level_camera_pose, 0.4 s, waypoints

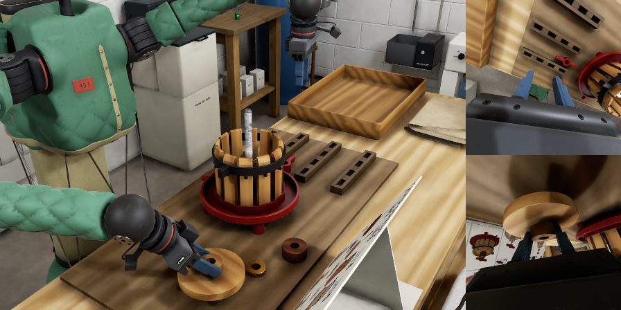R -70 680 774, 61 74 27, -40 0 91, 44. L 175 515 1345, 0 100 0, -39 0 -92, 40. Camera 1629, -2 49 87, 100 3 0
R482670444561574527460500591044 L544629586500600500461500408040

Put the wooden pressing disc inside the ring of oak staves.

R489641468561574527459500591034
